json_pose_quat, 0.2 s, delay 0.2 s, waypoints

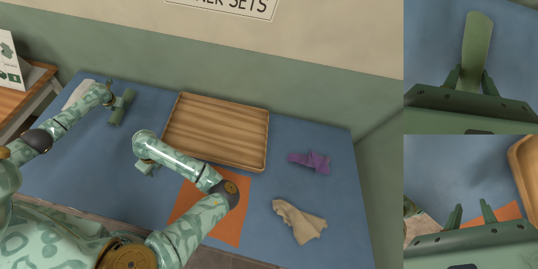R 403 -124 103, 0 0 -100, 94 -34 0, 41. L 720 195 23, 44 -1 -90, 0 -100 1, 46. Base. Camera 136 -342 874, 53 8 -85, 24 -97 5
{"right": {"position": [0.403, -0.124, 0.103], "rotation": [0.001, 0.819, 0.574, 0.001], "gripper": 0.041}, "left": {"position": [0.720, 0.195, 0.023], "rotation": [0.004, 0.974, 0.001, 0.226], "gripper": 0.046}, "base": [0.000, 0.000, 0.000]}

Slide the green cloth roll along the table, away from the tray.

{"right": {"position": [0.402, -0.124, 0.104], "rotation": [0.003, 0.816, 0.578, 0.001]}, "left": {"position": [0.720, 0.195, 0.017], "gripper": 0.041}, "base": [0.000, 0.001, 0.000]}
